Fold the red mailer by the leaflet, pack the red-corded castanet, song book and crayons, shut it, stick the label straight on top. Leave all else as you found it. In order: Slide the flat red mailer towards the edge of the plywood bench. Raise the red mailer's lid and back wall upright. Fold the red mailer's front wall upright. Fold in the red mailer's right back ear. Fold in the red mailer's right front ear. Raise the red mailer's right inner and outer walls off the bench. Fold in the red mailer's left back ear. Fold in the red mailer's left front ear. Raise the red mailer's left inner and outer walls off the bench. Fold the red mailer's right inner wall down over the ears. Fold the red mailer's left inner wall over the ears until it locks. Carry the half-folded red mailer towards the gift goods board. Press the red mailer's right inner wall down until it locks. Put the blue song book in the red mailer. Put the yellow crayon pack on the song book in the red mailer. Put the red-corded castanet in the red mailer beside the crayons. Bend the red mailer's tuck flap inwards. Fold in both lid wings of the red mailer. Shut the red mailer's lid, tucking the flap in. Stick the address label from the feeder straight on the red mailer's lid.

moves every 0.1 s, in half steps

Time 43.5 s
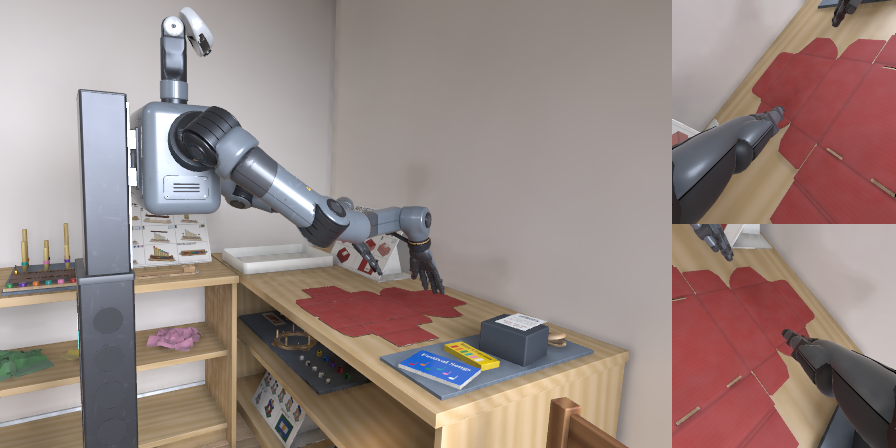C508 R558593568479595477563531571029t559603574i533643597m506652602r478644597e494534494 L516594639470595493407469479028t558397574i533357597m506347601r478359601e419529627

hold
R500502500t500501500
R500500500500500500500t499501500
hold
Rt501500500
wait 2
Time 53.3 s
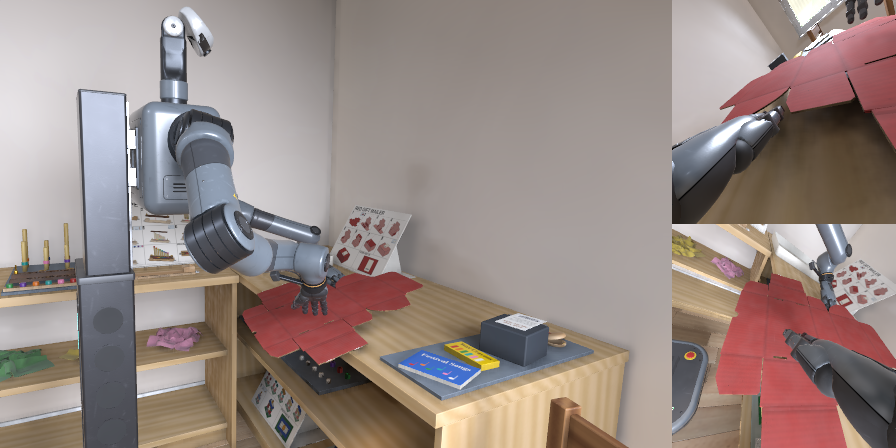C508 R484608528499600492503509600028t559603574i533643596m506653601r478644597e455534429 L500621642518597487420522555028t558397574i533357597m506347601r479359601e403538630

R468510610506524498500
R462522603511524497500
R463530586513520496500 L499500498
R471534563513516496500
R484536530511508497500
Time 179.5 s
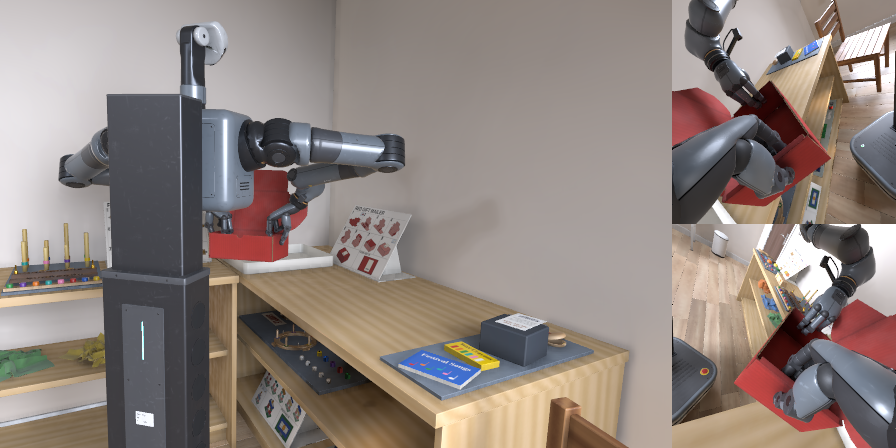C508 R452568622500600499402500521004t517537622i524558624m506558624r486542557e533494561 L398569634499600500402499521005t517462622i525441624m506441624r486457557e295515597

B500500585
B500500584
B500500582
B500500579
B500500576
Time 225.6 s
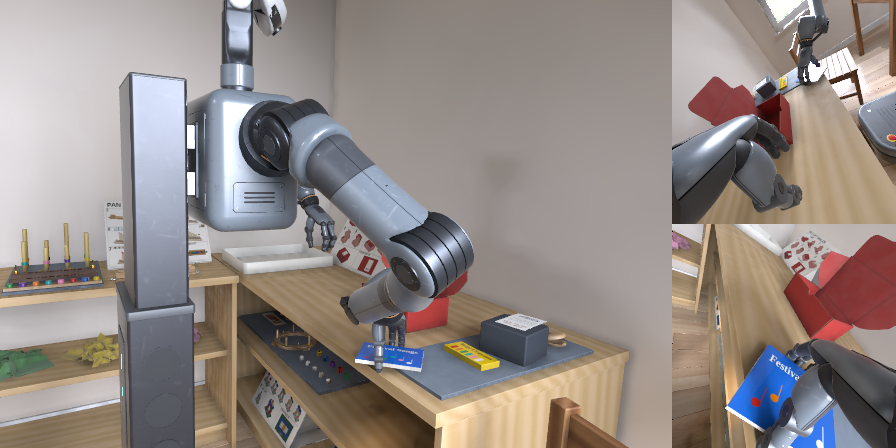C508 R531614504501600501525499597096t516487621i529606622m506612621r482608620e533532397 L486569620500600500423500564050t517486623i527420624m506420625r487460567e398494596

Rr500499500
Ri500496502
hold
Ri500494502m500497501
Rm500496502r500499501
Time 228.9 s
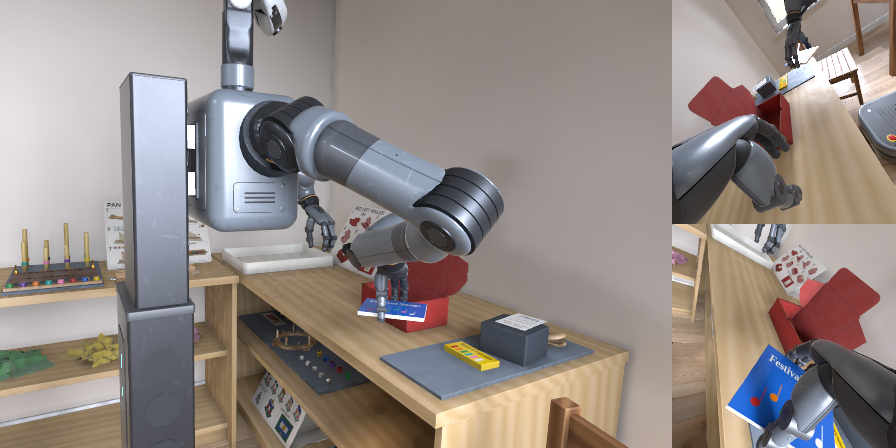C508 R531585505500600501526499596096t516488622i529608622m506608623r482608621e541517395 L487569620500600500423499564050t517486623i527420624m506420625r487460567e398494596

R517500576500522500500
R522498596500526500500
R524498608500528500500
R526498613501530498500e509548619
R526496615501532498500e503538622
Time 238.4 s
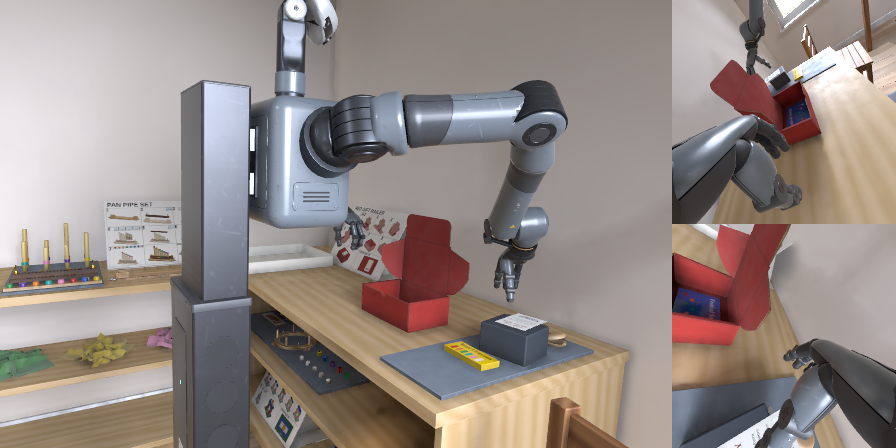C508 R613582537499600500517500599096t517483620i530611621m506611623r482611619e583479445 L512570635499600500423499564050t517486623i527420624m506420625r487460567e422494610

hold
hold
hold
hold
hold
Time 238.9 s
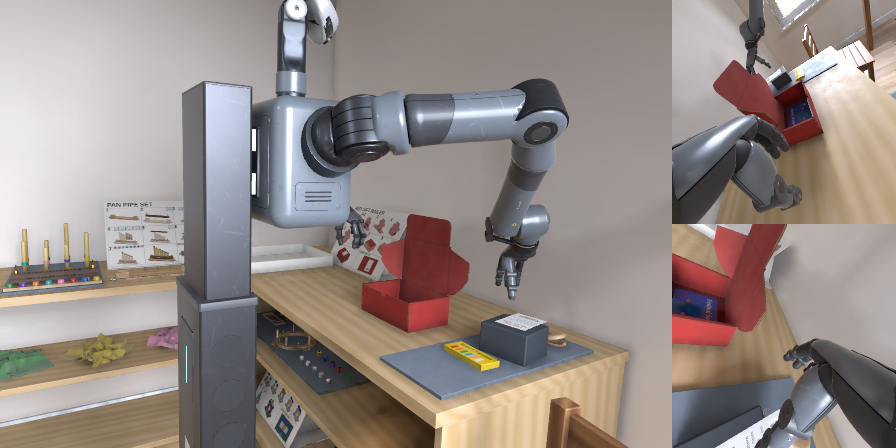C508 R613580537500600500517500599096t517483620i530611621m506611623r482611619e584479446 L512569635500600500423500564050t517486623i527420624m506420625r487460567e423494611

R494504493500494500500t500499499i500501499m500502499r500501499
R480502481500488500500t500498499
R464502465500480500500t500495497i500504497m500505497r500504497
R453506454502474499500t500498499i500502499m500502499r500502499
R443514444500468500500t500493497i501507495m500507495r499507496
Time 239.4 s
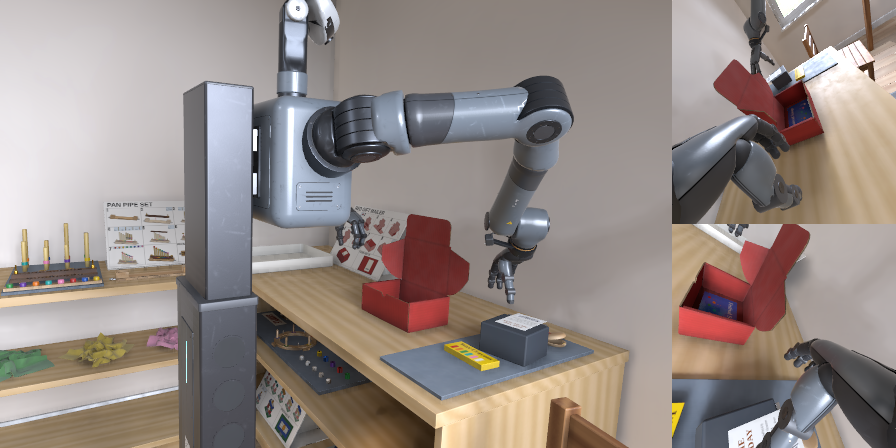C508 R606582531500600501503499600096t517480618i530613619m506615621r481614617e583479440 L512569635500600500423500564050t517486623i527420624m506420625r487460567e423494611

R440514441501464502500t500498499i500502498m500502498r500502499
R438512439501462502500t500492497i501507495m500507495r499507495e486522439
R435512438501462502500t500495498i500503498m500503498r500503498e484516446
R436512440500464500500t500492495i501508494m500508494r499508494e484514453
R439516443500466500500i500503498m500503498r500503498e483512457
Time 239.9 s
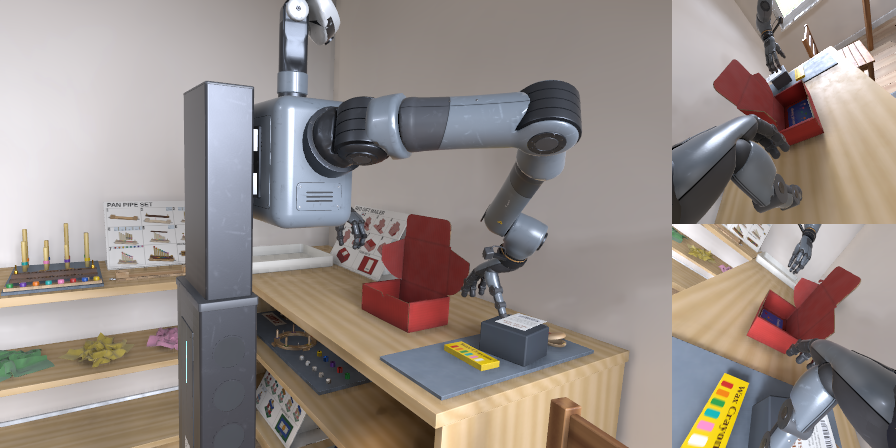C508 R590585515500600502470498595096t517472615i531620614m506622616r481621612e579483424 L512569635500600500423500564050t517486623i527420624m506420625r487460567e423494611

R450520452501470502500t500493493i501507494m500507494r499507494e486510469
R464526463499478502500t500495494i501506495m500506495r499506495
R481524479499488502500
R489522491498494501500
R495512497500498500500
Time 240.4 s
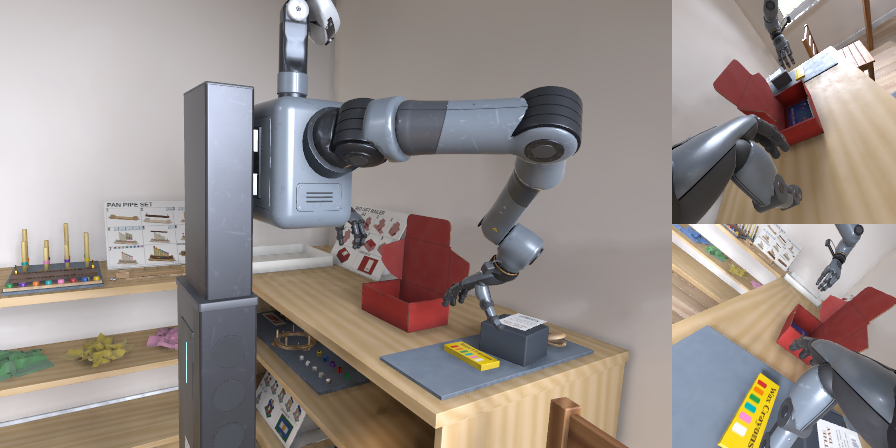C508 R582591506499600502453498588096t516465607i532628608m506630609r480629606e577486420 L512569635500600500423499564050t517486623i527420624m506420625r487460567e423494611

hold
hold
hold
R502502499500510500500t500502501i500499500m500499500r500498501
R502504499500520500500t500505504i500497502m500497501r501494505
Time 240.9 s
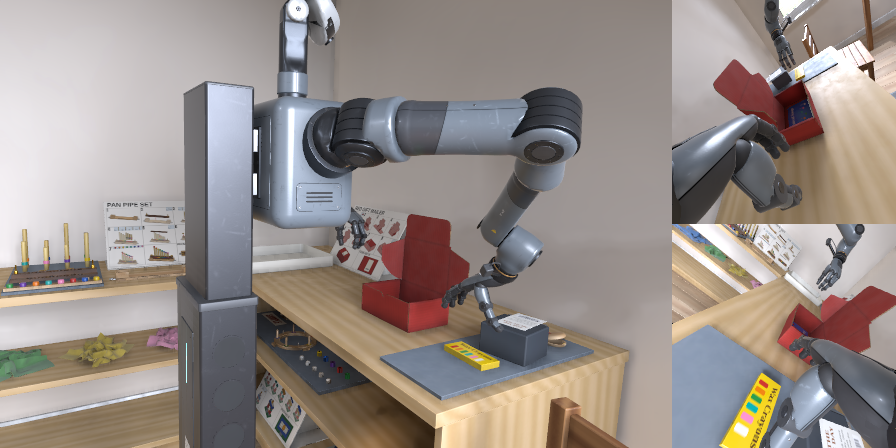C508 R582591506499600502454497589096t516465607i532628608m506630609r480630605e577487419 L512569635500600500423499564050t517486623i527420624m506420625r487460567e423494611

R499508498500528500500t500504504i499496504m500495504
R499510498500536500500t500503504
R500510500500534500500t500504505i500496504m500496504r501495504e502480506
R496506501500526500500t500504504i499494504m500496504r501495503e495504491
R494506502500520500500t500504502i499494504m500495504
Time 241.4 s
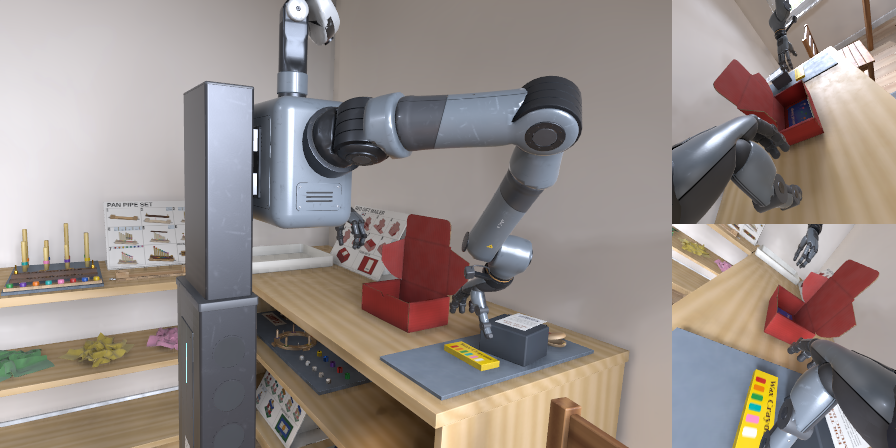C508 R582593506499600502482498598096t517473615i531622613m506624614r481621612e577483419 L512569635500600500423500564050t517486623i527420624m506420625r487460567e423495611

R494506500502520501500t500502501i500497501m500499500
R499506496502524499500t500510505i500494503m500497501r500497503
R499510496500532500500t500502501i500497503m500495504r500497503e467562453
R499512498500542500500t500503500i499496504m500493505r500496503e465566458
R498514501502548499500t500505502i500497503m500493505
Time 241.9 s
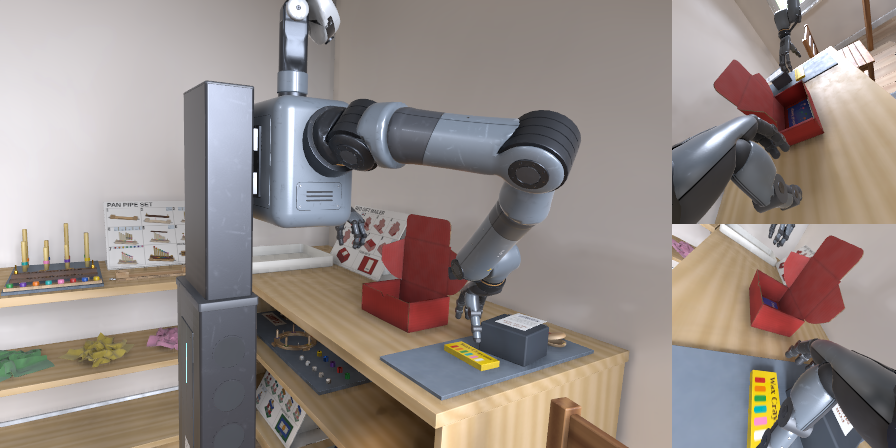C508 R581595506499600502505498600096t517479618i530616617m506618618r481617615e570498408 L512569635500600500423500564050t517486623i527420624m506420625r487460567e423494611

R498516501501548498500t500517506i500499499m500501498r500498501
R499514498499548498500t500529508i500494501m500499498r500496501
R507518494498550499500t500530507i500492502m500498499
R514522490498554501500t501535503i499486505m500493502r500493503
R520526482496558501500t501525500i500489503r500493503 L507500496
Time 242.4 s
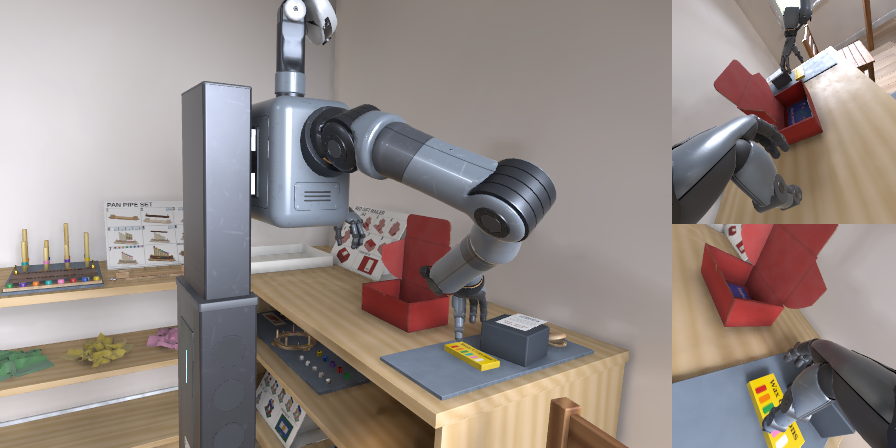C508 R578597509501600504544496590087t517508626i529608620m506613619r481619614e561515403 L511569636500600500423500564050t517486623i527420624m506420625r487460567e423494611

R524528476496560501500t501521498i500488503m500492503 L511498495
R517530480497558503500t501515494i499486505m500488505r500495502
R517534480495558506500t501512494i499486505m500487505e482548516
R516538478494558508500t501509494i499486504m500484503
R517544474494548508500t500495500i500494501m500490501r501491504
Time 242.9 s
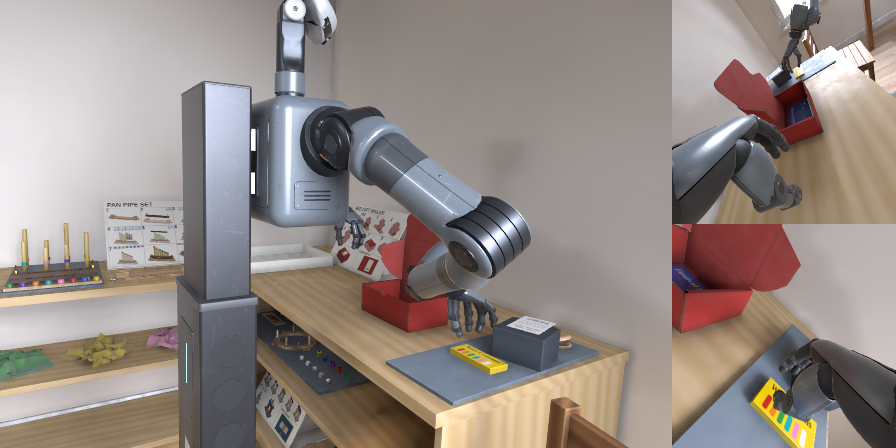C508 R578599510506600504579492561035t519539620i527586628m506595625r480623612e555528405 L511569636500600500423500564050t517486623i527420624m506420625r487460567e423495611

R519552471495536510500t498475504i501503499m500496500r502483507
R521560466493526512500t498463504i501509497m500501500r502477509
R523564464t499469501m500502499r503473509
R521558465r503473508
R518544470t500497499i500502499m500497499r500502501
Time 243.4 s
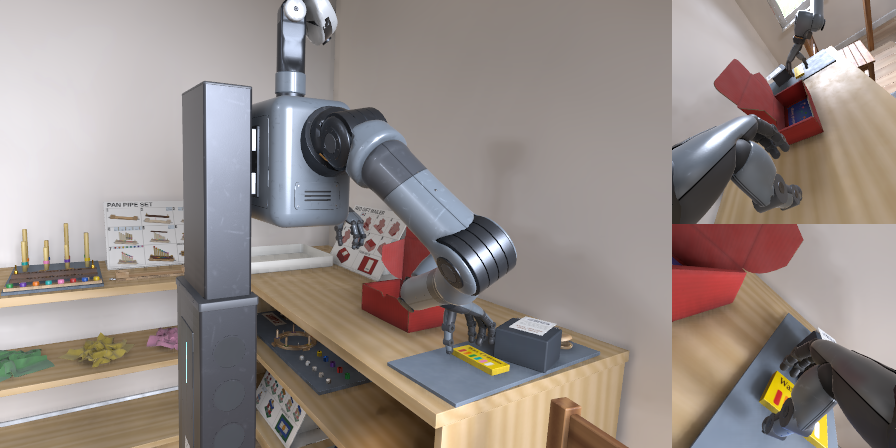C508 R579607509508600502584492553072t517504624i528591625m506592624r482603618e552534408 L512570636500600500423500564050t517486623i527420624m506420625r487460567e423495611

R514530477i500497500m500496500r499507501
Rt500505500i500499500m500499500r500504502
Rt500508500i500496500m500498500r501494502 L505498496
Rr501487501
R518522478t500507500i500496500m500497500r502483501 L505498496
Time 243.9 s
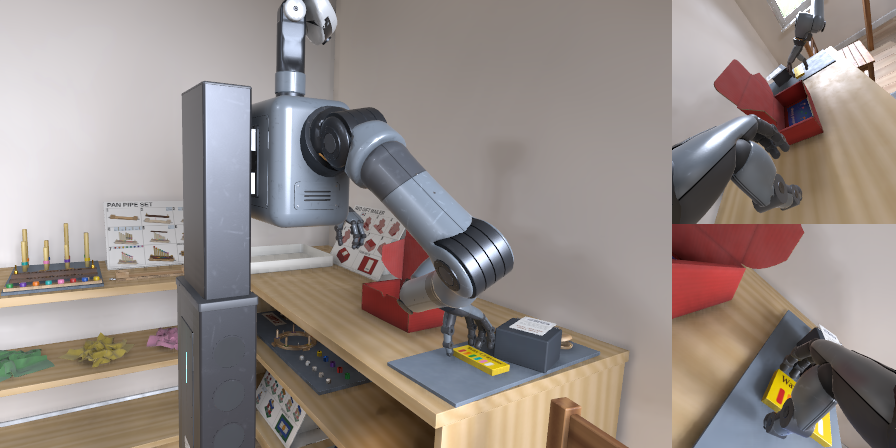C508 R578608509507600502585493552062t517510623i527589625m506589624r482603620e551535408 L511569635500600500423500564050t517486623i527420624m506420625r487460567e423495611

Rt500506500i500495500m500496500r502481501
Rr501486500
Rt499506500i500496500m500496500r501491500
R499506502t498507500i500496500m500496500r500497500 L495502504
Rt498509499i500496500m500496500
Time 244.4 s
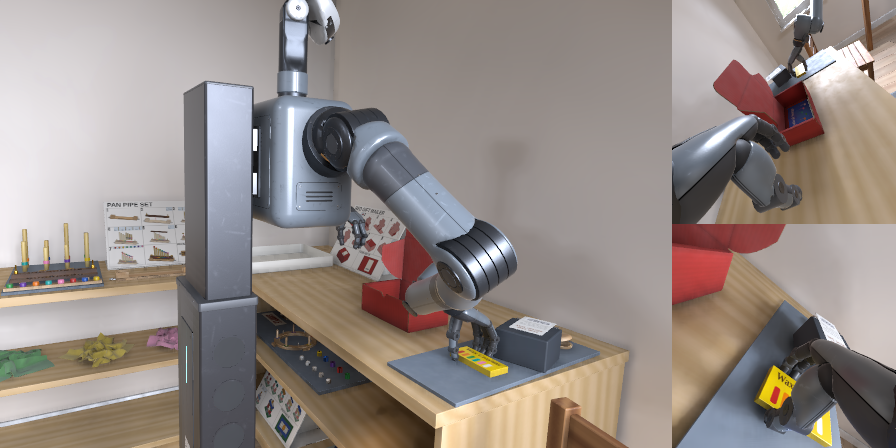C508 R580610506503600501588497547054t518514624i527583625m506584624r484584621e551535408 L512569635500600500423500564050t517486623i527420624m506420625r487460567e424494611

R499504502t500510499i500495500m500496500
Rt501512499i500495500m500496500r500498500
Rt502513499i500494500m500495500
Rt502515498i500494499
R499500502t502516498i499493499m500495499r500497500
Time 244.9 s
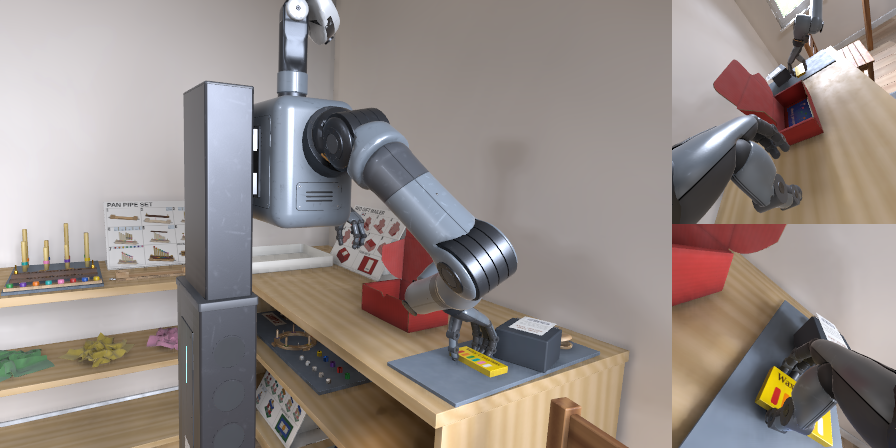C508 R580610506502600501588497547052t517514624i527582625m506583625r484584621e551535408 L512569635500600500423499564050t517486623i527420624m506420625r487460567e423494611

R501494502t502517497m500494499 L502500499
R500480500t502518497i499491499 L504500499
R500464500t502519497e512480492
R498446501
R498430501t502521496i499489499m500493499r500497500
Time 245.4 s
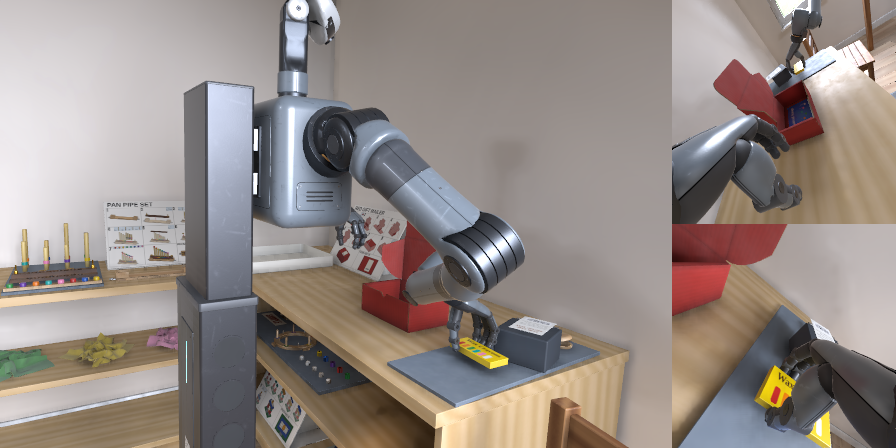C508 R580605506502600501588497547051t519515623i527582624m506583625r484583621e553531406 L512569635500600500423499564050t517486623i527420624m506420625r487460567e423494611

R498426501
R501426502t502523496i499488499m500492499
R501440502
R500460500t501525495i499487499r500496499e513478496
R500480500
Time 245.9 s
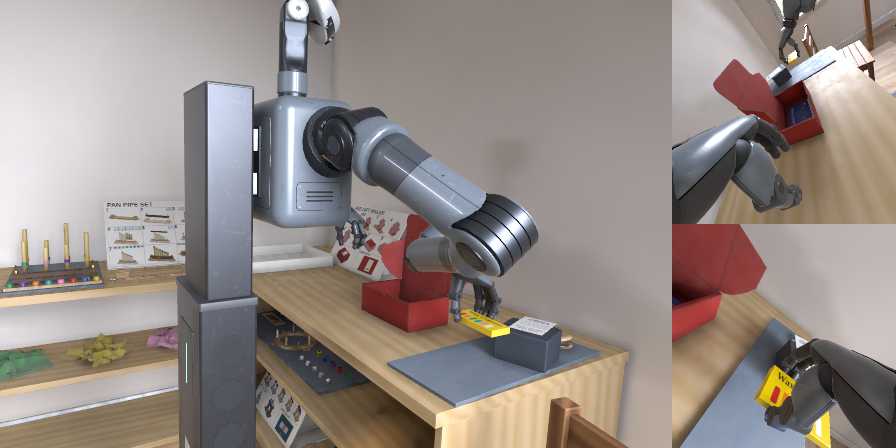C508 R580587506503600501588497547050t519516624i527582625m506582625r484583621e556525404 L512569635500600500423500564050t517486623i527420624m506420625r487460567e423495611

Rt501527494i499485498m500491498
Rr500496500
Rt502529493i499484498m500490498
R499500502500498500500t502530493
R494500514500490500500t502531492i499484498r500495500
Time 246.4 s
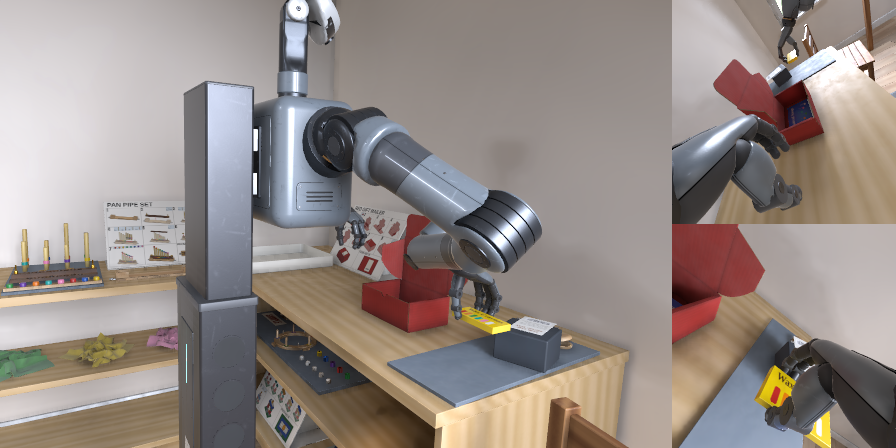C508 R580585506502600501588497547050t519516624i527581625m506582624r484583621e557524404 L512569635500600500423500564050t517486623i527420624m506420625r487460567e423494611

R487500533500476500500i499483498m500490498
R479500561501458502500i499484498
R473498583500442500500t502529493 L500500500
R467498600500432500500t502527493i499485498m500491498
R463498607502428499500t502526494i499486498r500496499e551494572
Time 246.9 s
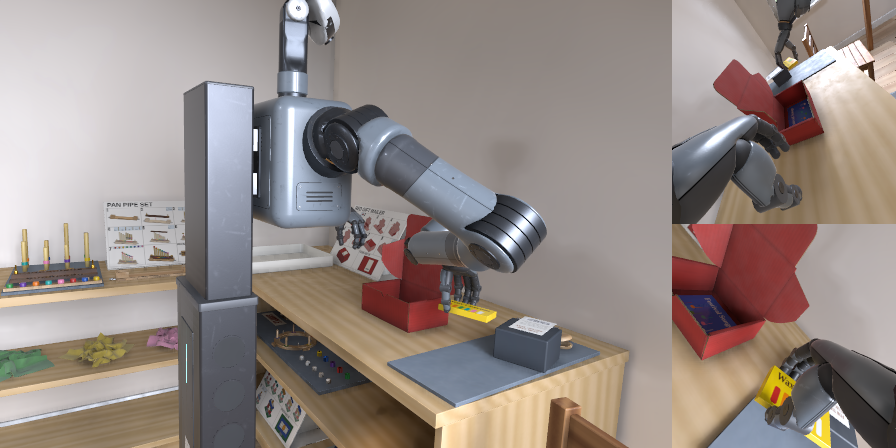C508 R575585521502600501566498575050t519516624i527581625m506582624r484582621e564526414 L512569635500600500423499564050t517486623i527420624m506420625r487460567e423494611

R463498607502428501500t502525495
R463498607502426501500t501524495i499487499m500492499
R465496607502426501500
R465496607502426499500t501524495i499488499
R466496608500426500500
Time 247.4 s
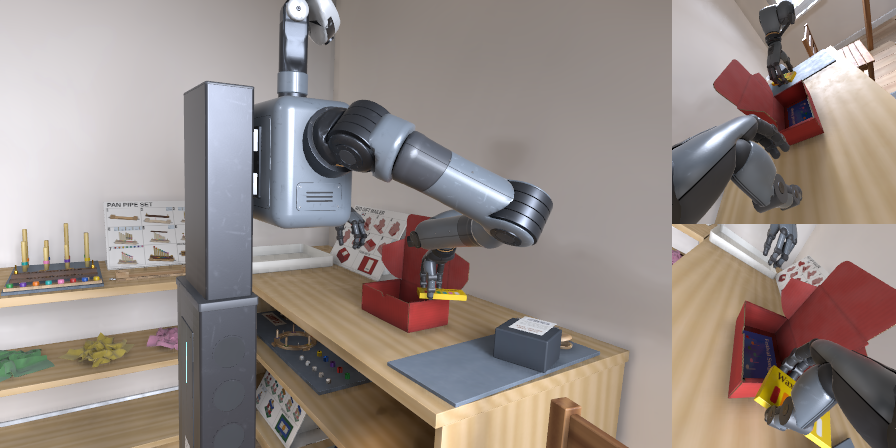C508 R564586552500600502496498600050t519516624i527582625m506582625r484582621e577519440 L512569635500600501423499564050t517486623i527420624m506420625r487460567e423494611

R467500604501430502500
R471508590502440501500t501525495i499486499
R477524570502454499500
R485544542502472499500
R493558519502486499500
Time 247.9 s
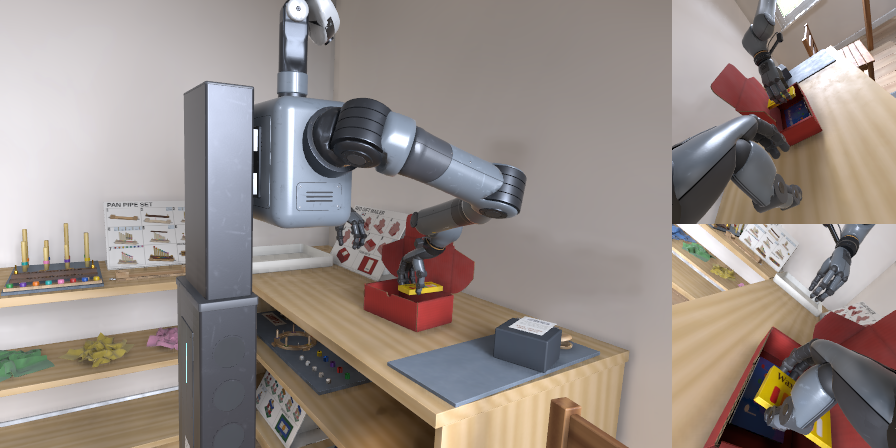C508 R557590573499600502451498587050t519515624i527582625m506582625r484582621e578514469 L512569635500600500423499564050t517486623i527420624m506420625r487460567e423494611

R499564504
R500558500e484526515
R500550500e487520512
R500540500
R500528500
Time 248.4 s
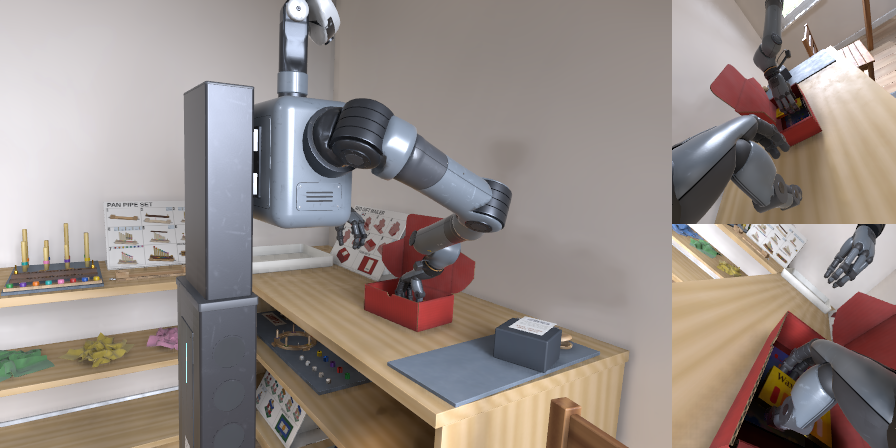C508 R557606574499600502448498585050t519515624i527581625m506582625r484582621e574521473 L512569635500600500423500564050t517486623i527420624m506420625r487460567e423495611

R499520498
R501514498
R502510499t501520497i499490499m500494499r500497500
Rt500507500i500497500m500498500r500499500
Rt500499500i500501500m500501500r500501500
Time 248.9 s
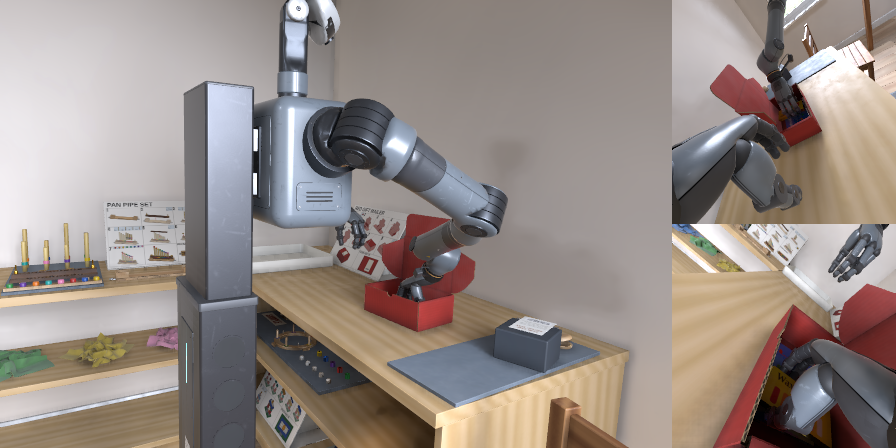C508 R557610574499600502448498585052t519514624i527582625m506582625r484582621e572523473 L512569635500600500423499564050t517486623i527420624m506420625r487460567e423494611

Rt500499500i500502500r500502500
Rt500499500i500502500m500502500r500502500
Rt500498500i500502500m500503500r500503500
Rt500496500i500504500m500505500r500504500
Rt499490500i501506500m500506500r499506500
Rt498490499i500504500m500503500r500503500
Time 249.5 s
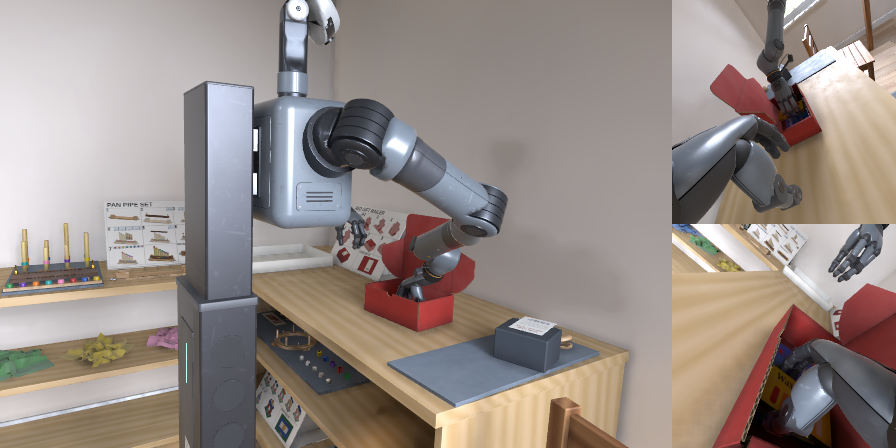C508 R557610574499600502448498585062t519509624i527587625m506588625r484588621e572523473 L512569635500600500423500564050t517486623i527420624m506420625r487460567e423494611

Rt498495500i500501500r500501500
Rt499500500m500499500
Rt499502500
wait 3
R500494500 L497486497
R500488500 L492468494
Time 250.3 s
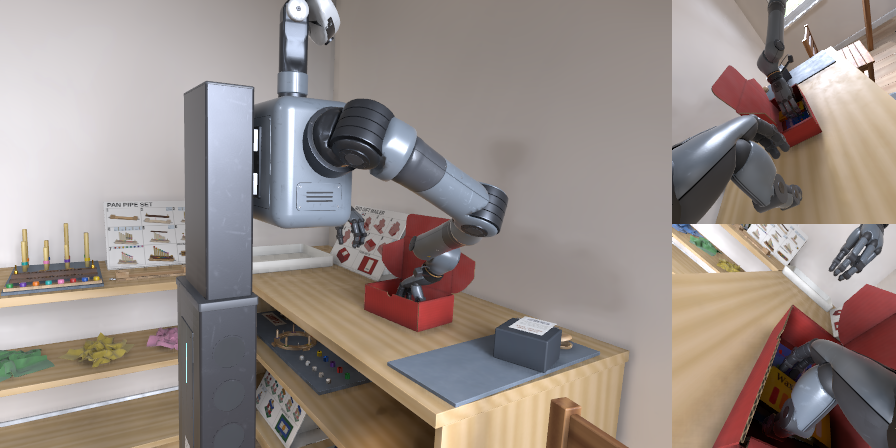C508 R557609574499600502448497585067t517505624i527588625m506589625r484589621e572523473 L512567635500600501423499564050t517486623i527420624m506420625r487460567e423493611

R499474498 L485446492
R499458498 L480432489
R500438500 L484440488
R499426498e523458487 L489460491
R508418491498502501500 L495478497
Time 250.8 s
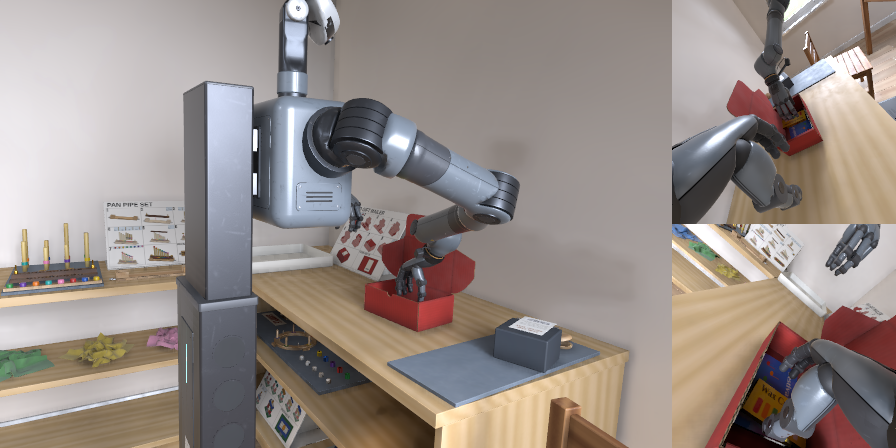C508 R557594573499600502448498585067t517505624i527588625m506589625r484589621e577516470 L508554632500600501423499564050t517486623i527420624m506420625r487460567e421477608

R521420481498506501500
R540428467498514501500
R555438452498518501500
R567446438498522501500
R573450432498524501500t500498500i500502500m500502500r500502500e514456421
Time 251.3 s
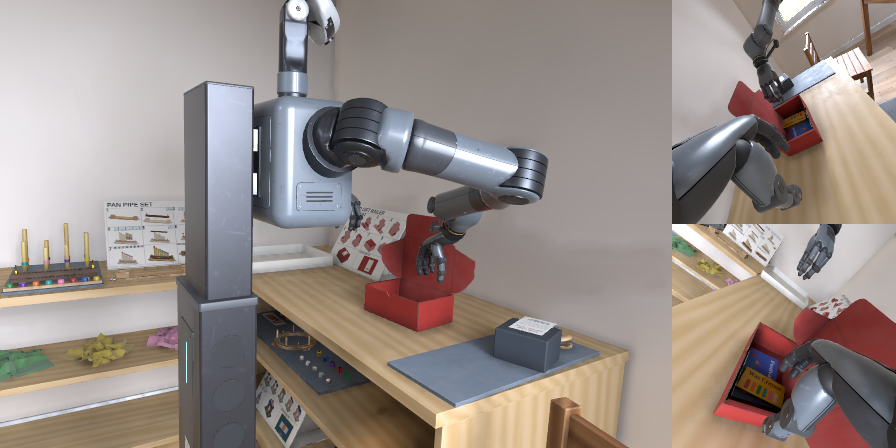C508 R571577562500600501462499592067t517505624i527588625m506589625r484589621e583505456 L508553633500600500423500564050t517486623i527420624m506420625r487460567e421476608

R573454430498526501500
R570452429498526499500t500497500i500503500m500503500r500503500
R565454426498528501500t500495500i500504500m500504500r500504500
R565454424498530501500t500497500m500503500r500503500
R562458427498528501500t500494500i501505500m500506500r500505500
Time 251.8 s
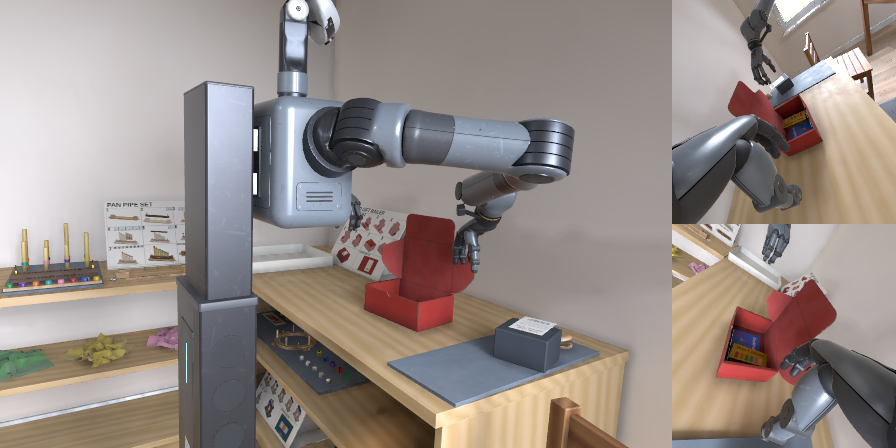C508 R589564542500600500487500599077t517500624i528593625m506593625r483594621e582495434 L508553633500600500423500564050t517486623i527420624m506420625r487460567e421476608

R555462433498526501500t500497500i500503500m500503500r500503500
R542470452500520500500t500495500i500504500m500505500r500505500
R528480469500512500500e492478473
R512490486r500502500
hold
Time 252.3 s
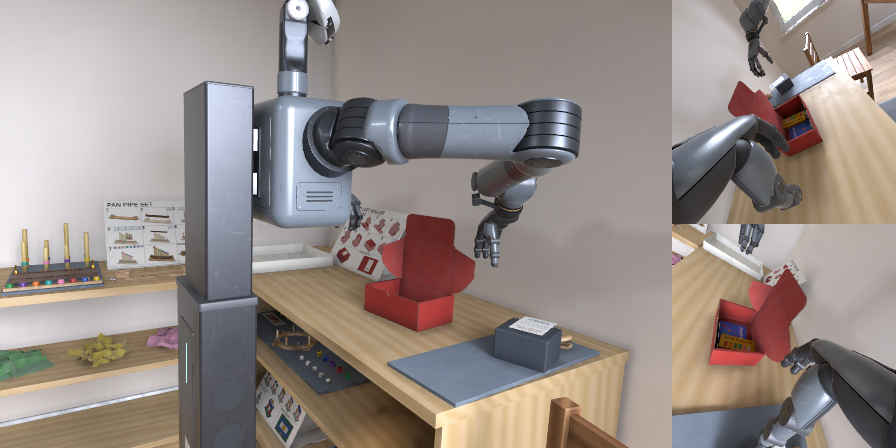C508 R597558532500600500500500600088t516494624i528598625m506599625r483599621e579489423 L508553632500600500423499564050t517486623i527420624m506420625r487460567e421476608

hold
hold
R499502498 L499500498
R499510498e500508500 L499508498e502502499
R500524500e500522500 L500522500e502518499
R500538500e500536500 L500538500e500538500
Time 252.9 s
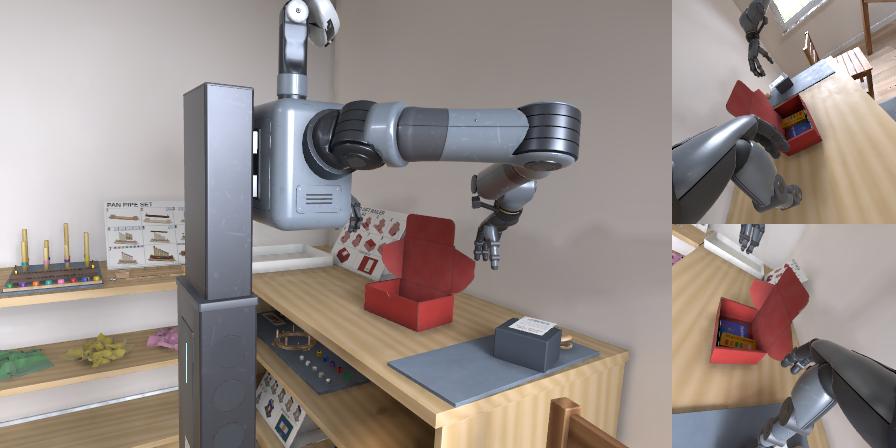C508 R597561532500600500500500600088t516494624i528598625m506599625r483599621e579491424 L508556632500600501423500564050t517486623i527420624m506420625r487460567e421477608

R500548500e500546500 L501550502e498552501
R500554500e501550502 L500554500e499556502
R500548500e501546502 L500548500e498548501
R500542500e500542500 L500542500e500542500
R500538500e500542500 L500540500e500540500
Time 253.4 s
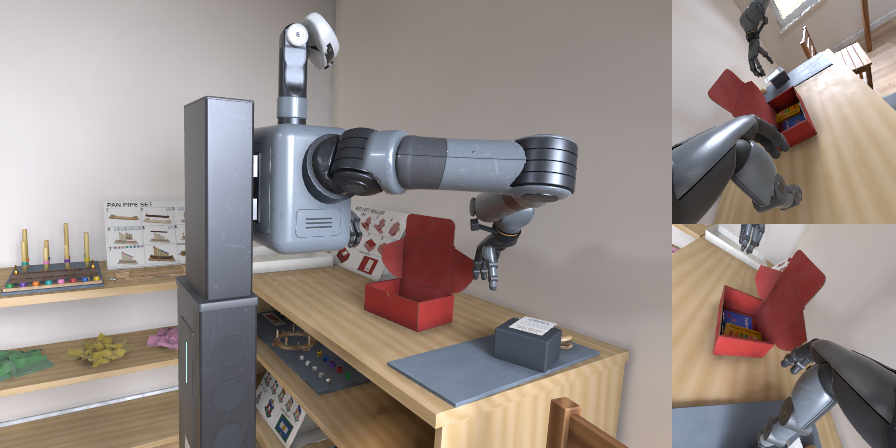C508 R597574532500600500500500600088t516494624i528598625m506599625r483599621e579503424 L508569632500600500423500564050t517486623i527420624m506420625r487460567e421491608

R500538500e500540500 L500540500e500540500
R500538500e500538500 L500538500e500538500
R500536500e500536500 L500536500e499534498
R500524500e499532498 L500524500e503522497
Le501510498
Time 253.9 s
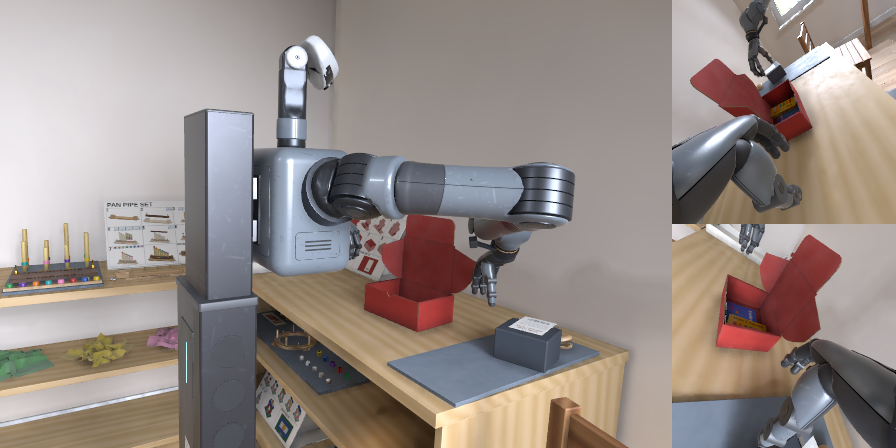C508 R597583532500600500500500600088t516494624i528598625m506599625r483599621e579513424 L508579633500600500423499564050t517486623i527420624m506420625r487460567e421500608

hold
hold
hold
hold
R516502499
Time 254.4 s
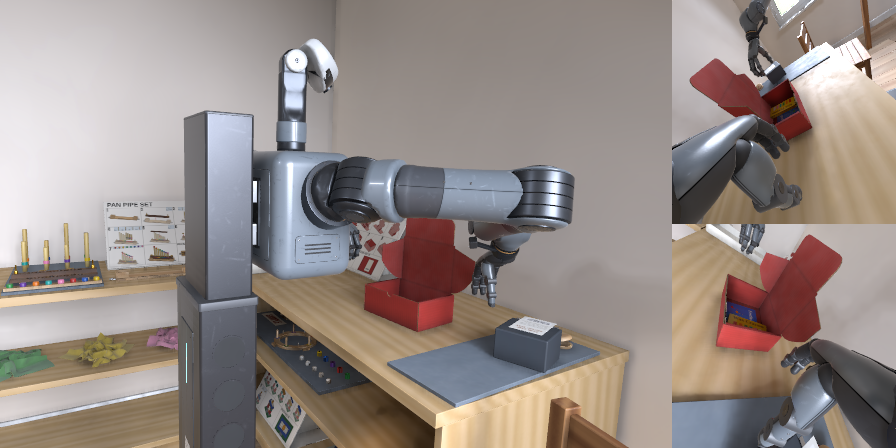C508 R597583532500600500500500600088t516494624i528598625m506599625r483599621e579513424 L508578633500600500423499564050t517486623i527420624m506420625r487460567e421500608

R537502499
R565504499
R587506499
R604506498
R612506498
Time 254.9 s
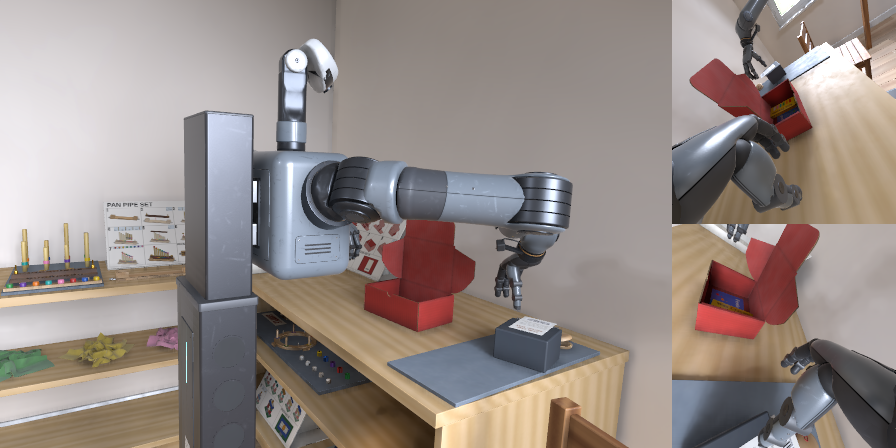C508 R613584532500600500500500600088t516494624i528598625m506599625r483599621e581516429 L508578632500600500423499564050t517486623i527420624m506420625r487460567e421500608

R615506499
R610506498e514520569
R591512498e509518564
R571518500e506520561
R543524497e503518543
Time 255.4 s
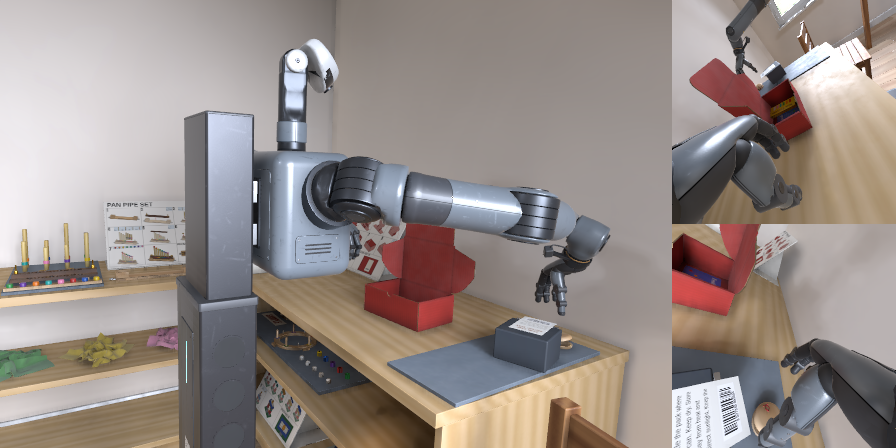C508 R642588532499600500499500600088t516494624i528598625m506599625r483599621e584523446 L508578633500600500423499564050t517486623i527420624m506420625r487460567e421500608

R520520498
R508512498
hold
hold
hold
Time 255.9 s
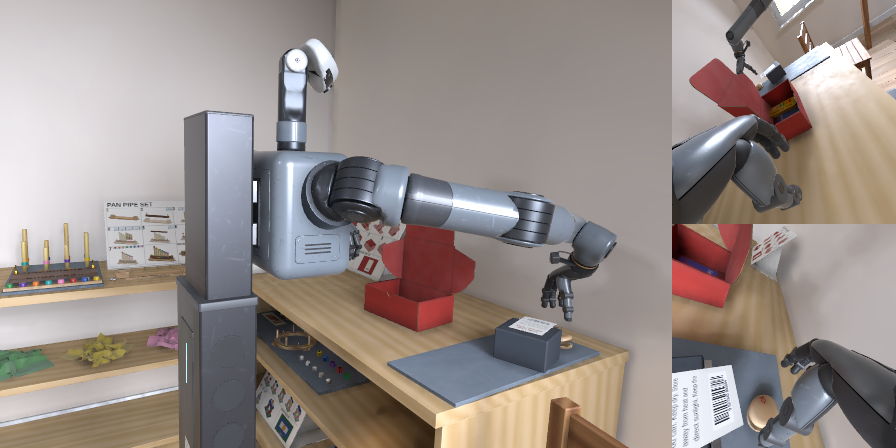C508 R644591531499600500500500600088t516494624i528598625m506599625r483599621e584524449 L508578632500600500423499564050t517486623i527420624m506420625r487460567e421500608

R501514496t500502501i500501500r500499500
R502530491t500508502i500497501m500498500r500497500
R500550487t500503500i500497500m500497500
R500562487t500510501i500495501r500497500
R501558489t500496499i500502499
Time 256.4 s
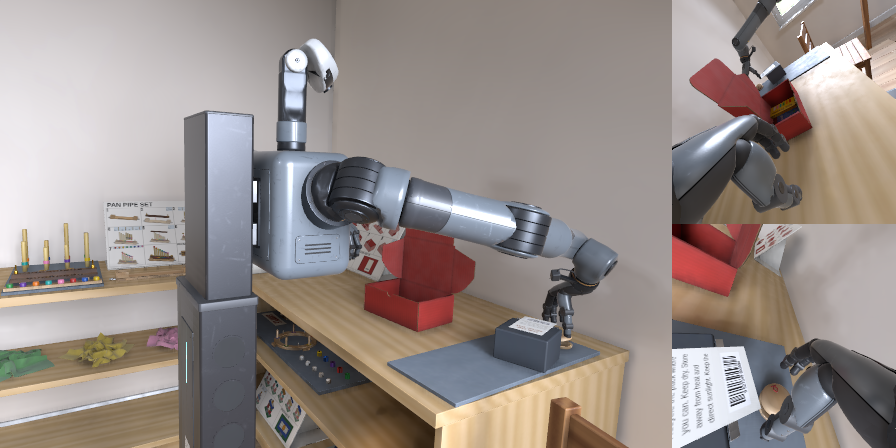C508 R645601529499600500500500600079t517500625i528595626m506596625r483596621e583529450 L508578632500600500423500564050t517486623i527420624m506420625r487460567e421500608

R500546494t500498500i500502500
R501536498t501511501i500494501m500495500
R499532498t500498499i500500499m500499500
R500524500t500498499i500499499
R500518500t500494499i500504499m500501500
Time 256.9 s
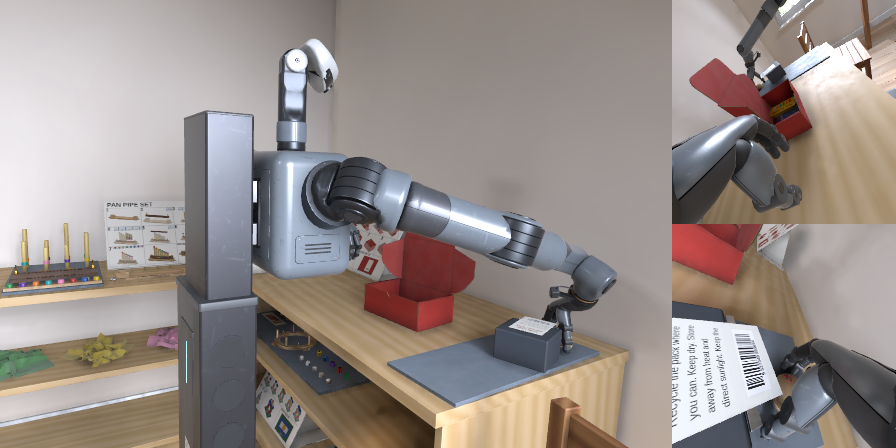C508 R645611528499600500500500600078t517500624i528595625m506594625r483595621e582534453 L508578632500600500423499564050t517486623i527420624m506420625r487460567e421500608

Rt501513501i500494501m500495500
Rt500499500i500499500m500501500
Rt500502500i500498500m500499500
Rt500508500i500496500m500498500
R500502500t500512500i500493500
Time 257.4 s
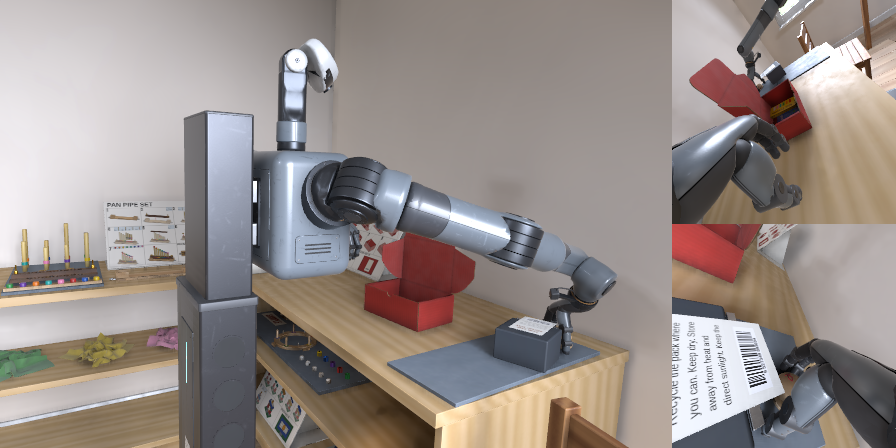C508 R645611528499600500500500600072t517504625i528592625m506593625r483595621e582535454 L508578632500600500423499564050t517486623i527420624m506420625r487460567e421500608

R500506500t500510500i500495500
R500510500t500492499i501506499m500504500
Rt500489498
Rt500488498m500505500
R499510498t500489498m500505500
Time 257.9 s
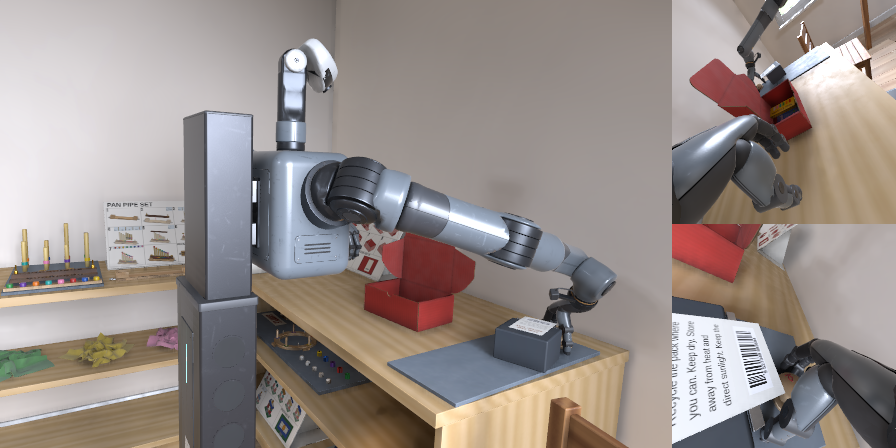C508 R645612528500600500500500600079t517497623i528594625m506592624r483595621e581535454 L508578633500600500423500564050t517486623i527420624m506420625r487460567e421500608

Rt500498500
R502502499500500500500t500502500m500505500
Rm500505500
Rt500503500
hold
Rt500501501m500503501
